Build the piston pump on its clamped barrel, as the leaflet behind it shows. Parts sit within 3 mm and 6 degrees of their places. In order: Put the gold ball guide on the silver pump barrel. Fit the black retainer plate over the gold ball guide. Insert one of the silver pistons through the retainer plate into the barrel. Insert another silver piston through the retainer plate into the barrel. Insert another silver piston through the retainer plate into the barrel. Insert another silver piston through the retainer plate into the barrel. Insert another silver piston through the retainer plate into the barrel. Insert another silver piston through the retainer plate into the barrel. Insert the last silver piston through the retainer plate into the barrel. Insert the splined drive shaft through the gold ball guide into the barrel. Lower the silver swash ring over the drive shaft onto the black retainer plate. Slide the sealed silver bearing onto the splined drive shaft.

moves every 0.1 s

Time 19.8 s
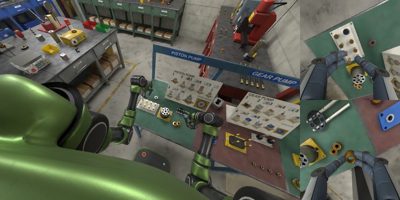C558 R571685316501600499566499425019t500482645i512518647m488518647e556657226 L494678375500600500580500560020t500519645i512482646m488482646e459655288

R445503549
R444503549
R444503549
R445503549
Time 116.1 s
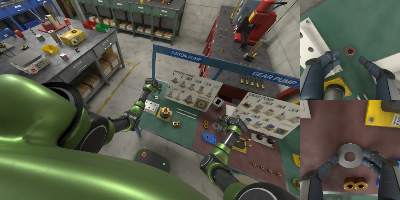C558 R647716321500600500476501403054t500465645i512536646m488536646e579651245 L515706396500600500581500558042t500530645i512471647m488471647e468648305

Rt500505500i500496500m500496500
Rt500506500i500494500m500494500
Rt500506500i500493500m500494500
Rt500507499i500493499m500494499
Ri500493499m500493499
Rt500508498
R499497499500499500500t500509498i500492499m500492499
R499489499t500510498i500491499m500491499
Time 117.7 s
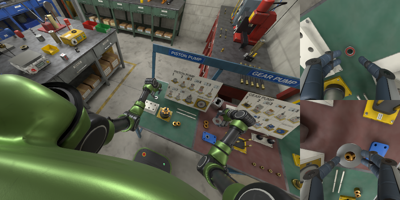C558 R633691324501600500493500400050t500467645i512534647m488534647e574653244 L515706396500600500581500558042t500530645i512471647m488471647e468648305

R426481517500489501500
R425484517500489501500
R425485517500489501500
R424486517500489501500
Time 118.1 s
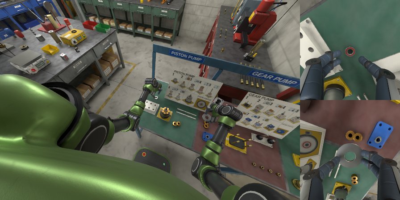C558 R611686330500600500505500400050t500467645i512534647m488534647e567654242 L515706396500600500581500558042t500530645i512471647m488471647e469647305

R424486518500489500500
R424487518500489500500
R425487518500489500500
R425486517500489501500
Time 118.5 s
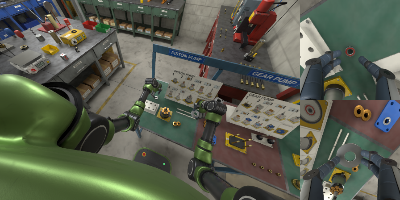C558 R588682336501600500517500401050t500467645i512534647m488534647e562655242 L515706396500600500581500558042t500530645i512471647m488471647e469647305

R425486517500489501500
R425486518500489501500
R425486518500489501500
R424487518500489501500
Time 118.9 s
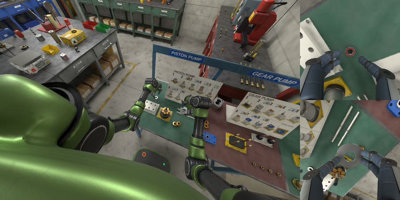C558 R568678341501600500527500404050t500467645i512534647m488534647e558655245 L515706396500600500581500558042t500530645i512471647m488471647e469647305

R425489517500490501500
R426492517500490500500
R435499514501489500500
R448508511501489500500
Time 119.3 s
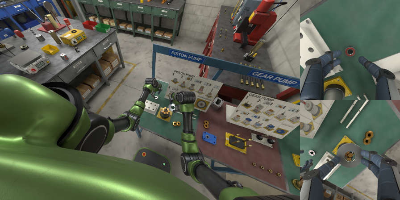C558 R543676347501600499539499408050t500467645i512534647m488534647e553653251 L515706396500600500581500558042t500530645i512471647m488471647e469647305

R466511507501491501500
R482509503500494501500
hold
hold
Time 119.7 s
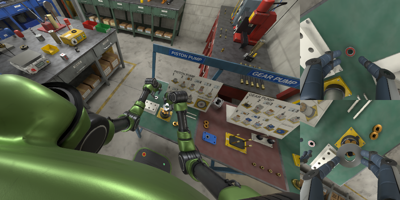C558 R534679349500600500546500411050t500467645i512534647m488534647e551652253 L515706396500600500581500558042t500530645i512471647m488471647e469647305

R499500499
hold
hold
R500506499500500499500
R501513499
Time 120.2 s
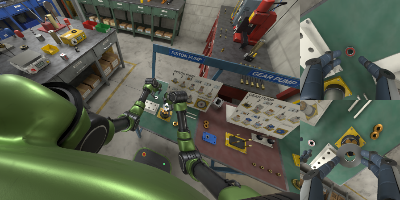C558 R534679349500600500546500411050t500467645i512534647m488534647e551652253 L515706396500600500581500558042t500530645i512471647m488471647e469647305

R501524498
R501530498500500499500
R500531498
R500528499
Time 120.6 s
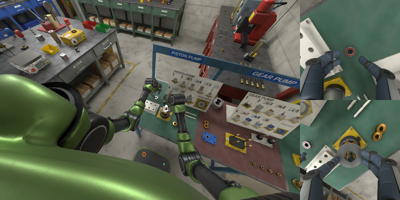C558 R534687349501600499546499411050t500467645i512534647m488534647e551653250 L515706396500600500581500558042t500530645i512471647m488471647e469647305

R500522499
R500516499
R500510499
hold
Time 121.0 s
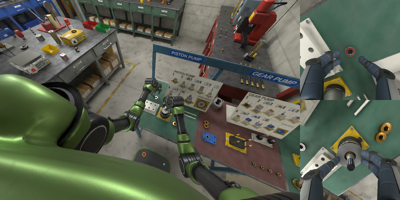C558 R534694349502600499546499411050t500467645i512534647m488534647e552653249 L515706396500600500581500558042t500530645i512471647m488471647e469647305

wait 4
R501500498
hold
R501501498
hold
hold
